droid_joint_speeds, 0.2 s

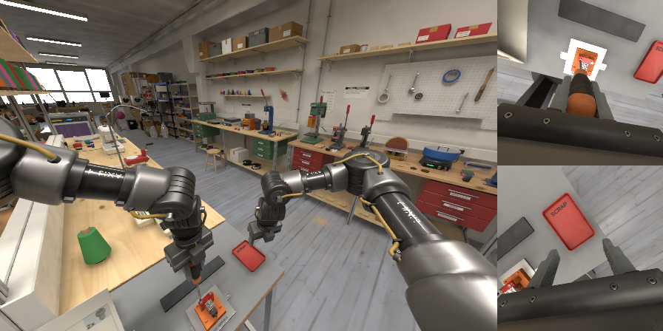R joints 101 36 -110 110 -70 -13 -17, 560 -249 147, 31 0 -95, 0 -100 0, 70. L joints 121 -5 -121 98 -52 26 40, 477 -5 214, 0 1 -100, 44 -90 0, 29. Torso joints 842. Base. Camera 136 -34 673, 85 -33 -40, -36 -93 0

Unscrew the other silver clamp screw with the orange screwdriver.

[0.00, 0.00, 0.00, 0.01, 0.00, 0.00, 0.00, 0.37, 0.20, -0.10, -0.33, 0.06, 0.48, 0.11, -1.92, 1.00, -0.001, 0.000, 0.000, 0.00]
